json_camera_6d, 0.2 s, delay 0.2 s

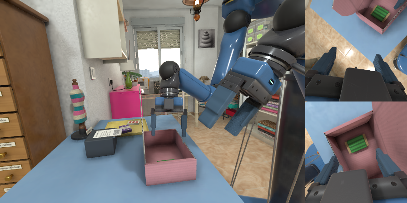R 55 109 492, -3 99 -12, -99 -2 12, 94. L 140 46 286, -48 84 24, 77 27 58, 94. Base. Camera 325, -6 -98 -20
{"right": {"position": [0.055, 0.109, 0.492], "rotation": [-0.121, -0.127, -0.985, -0.992, -0.015, 0.124], "gripper": 0.094}, "left": {"position": [0.140, 0.046, 0.286], "rotation": [-0.421, -0.462, 0.781, 0.770, 0.272, 0.577], "gripper": 0.094}, "base": [0.000, 0.000, 0.000]}

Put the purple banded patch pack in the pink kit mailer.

{"right": {"position": [0.044, 0.075, 0.590], "rotation": [-0.623, -0.185, -0.760, -0.740, -0.176, 0.649], "gripper": 0.078}, "left": {"position": [0.140, 0.045, 0.286], "rotation": [-0.421, -0.461, 0.781, 0.770, 0.273, 0.577], "gripper": 0.094}, "base": [0.000, 0.000, 0.000]}
